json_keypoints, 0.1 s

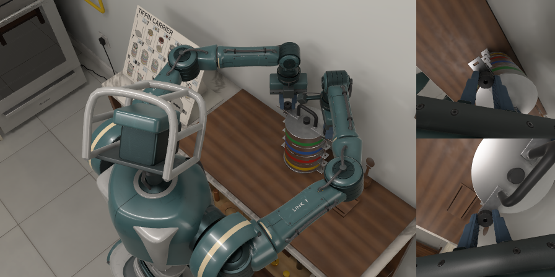R 575 -80 226, 0 0 -100, 66 75 0, 25. L 571 78 226, 1 -1 -100, 68 -73 1, 25. Base. Camera -217 -587 1378, 36 51 -78, 74 -67 -10
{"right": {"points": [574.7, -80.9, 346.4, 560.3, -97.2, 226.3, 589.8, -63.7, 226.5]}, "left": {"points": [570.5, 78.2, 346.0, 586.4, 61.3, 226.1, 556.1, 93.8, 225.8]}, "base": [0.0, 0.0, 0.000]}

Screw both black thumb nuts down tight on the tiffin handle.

{"right": {"points": [574.8, -81.0, 346.5, 560.5, -91.4, 226.4, 590.1, -69.8, 226.6]}, "left": {"points": [570.7, 78.2, 345.7, 580.1, 62.5, 225.9, 562.5, 92.3, 225.6]}}
